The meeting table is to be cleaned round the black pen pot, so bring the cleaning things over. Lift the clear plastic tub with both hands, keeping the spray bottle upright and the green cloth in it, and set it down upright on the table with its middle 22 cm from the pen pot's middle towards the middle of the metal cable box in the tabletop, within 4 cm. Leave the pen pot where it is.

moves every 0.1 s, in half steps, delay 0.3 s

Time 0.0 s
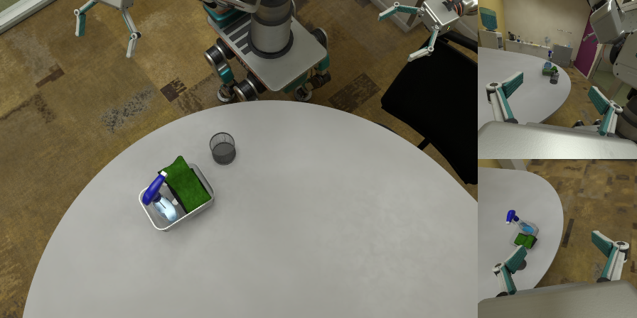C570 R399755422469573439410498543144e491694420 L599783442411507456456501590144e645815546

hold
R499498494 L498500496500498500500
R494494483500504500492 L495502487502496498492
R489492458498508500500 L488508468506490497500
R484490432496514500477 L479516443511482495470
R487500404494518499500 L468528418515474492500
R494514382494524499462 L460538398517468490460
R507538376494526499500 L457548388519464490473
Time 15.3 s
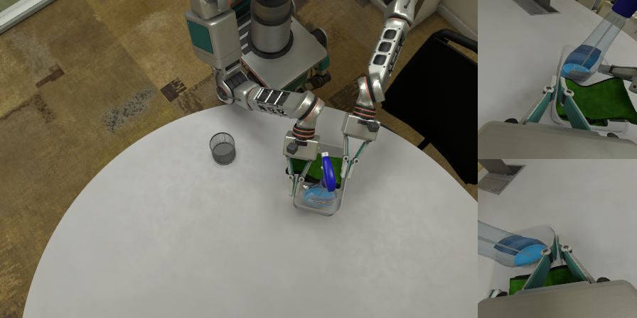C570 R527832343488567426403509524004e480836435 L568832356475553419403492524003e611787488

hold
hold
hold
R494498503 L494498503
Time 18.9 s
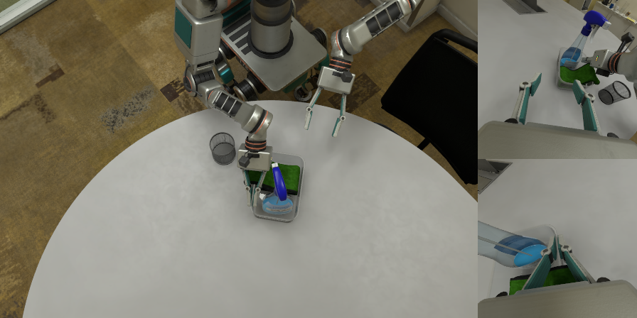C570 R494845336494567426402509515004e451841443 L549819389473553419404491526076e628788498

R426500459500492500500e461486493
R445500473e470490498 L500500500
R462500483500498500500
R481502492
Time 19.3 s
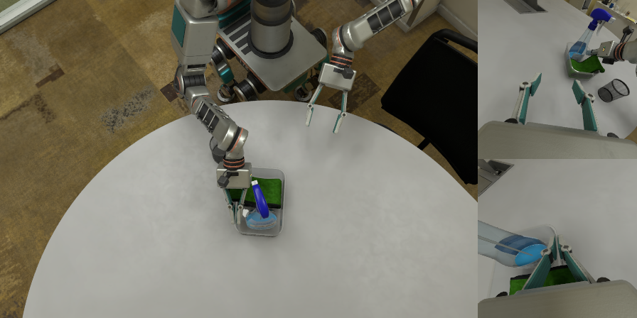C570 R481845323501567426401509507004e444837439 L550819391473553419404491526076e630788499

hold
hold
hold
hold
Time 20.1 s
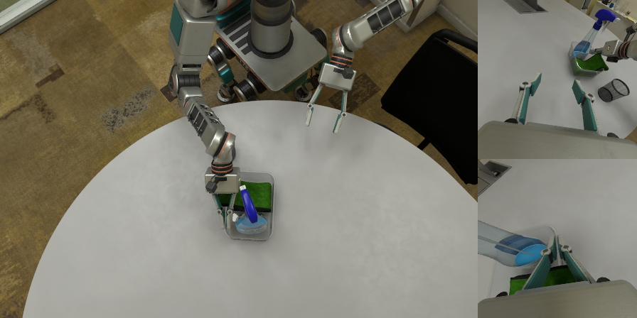C570 R474845320502567426401509506004e440836438 L550819391473553419404491526076e630788499

hold
hold
hold
R502494502
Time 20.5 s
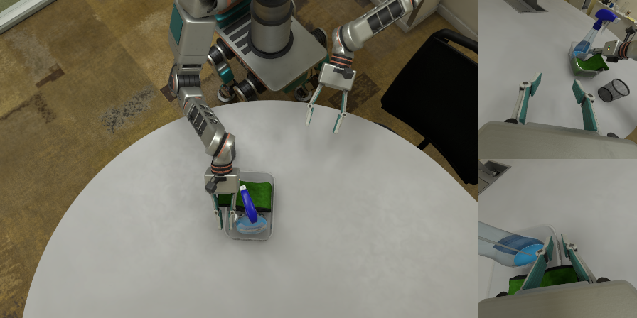C570 R474846320502567426401509506022e439836438 L550819391473553419404491526076e630788499

R502484504e506502499
R501462512e514504498
R499436522e527506495
R499416538e517502494
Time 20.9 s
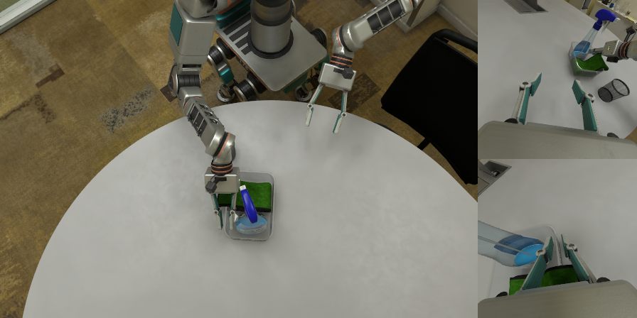C570 R474845321502567426401509506022e439836438 L550819391473553419404491526076e630788499

R499406558
R497412578500500502518
R496424596
R499444607502500500540
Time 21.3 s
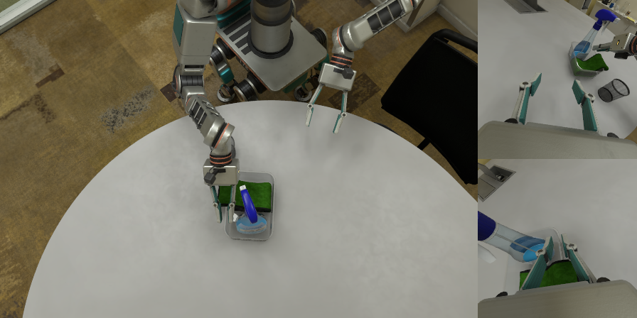C570 R474834325502567426401509505022e442837438 L550819391473553419404491526076e630788499

R499460607502500500540
R499476591502500500527
R498488568
R499496542
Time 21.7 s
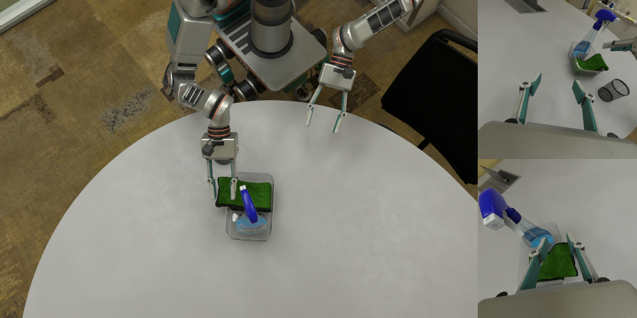C570 R474822341502566425401509505059e435835439 L550819391473553419404491526076e630788499

hold
hold
hold
hold
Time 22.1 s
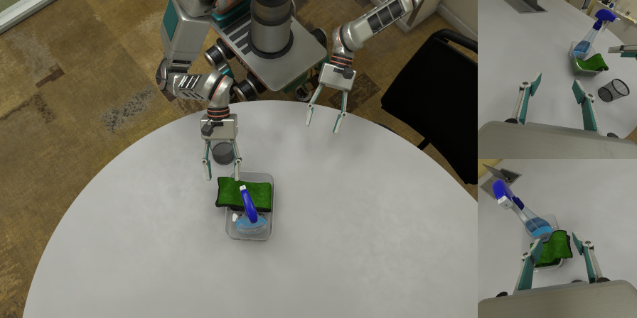C570 R474819352502566425401509505072e429835443 L550819391473553419404491526076e630788499

hold
hold
hold
hold
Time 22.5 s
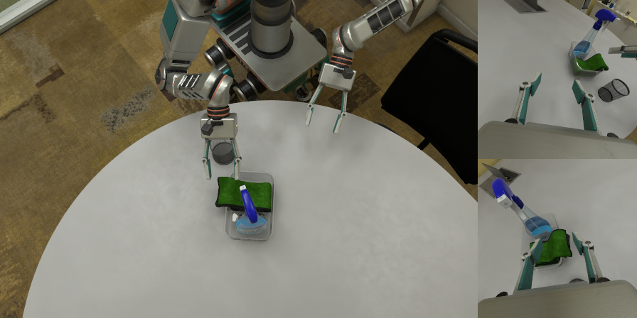C570 R473819353502567426401509505072e428834443 L550819391473553419404491526076e630788499

hold
hold
hold
hold
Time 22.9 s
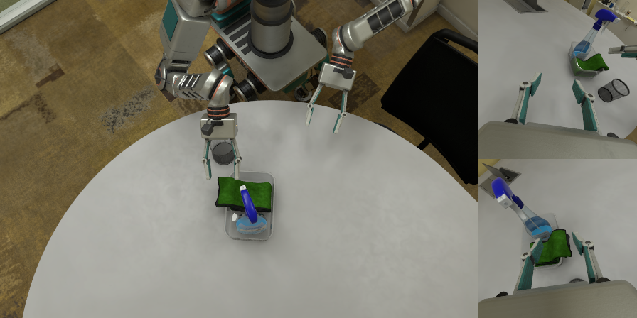C570 R473819353502567426401509505072e428834443 L550819391473553419404491526076e630788499

hold
hold
hold
hold
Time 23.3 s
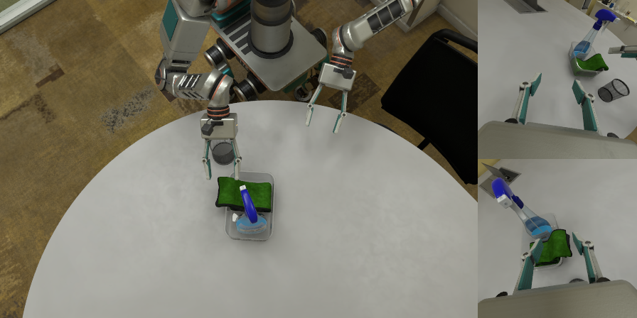C570 R473819353502567426401509505072e428834443 L550819391473553419404491526076e630788499

done
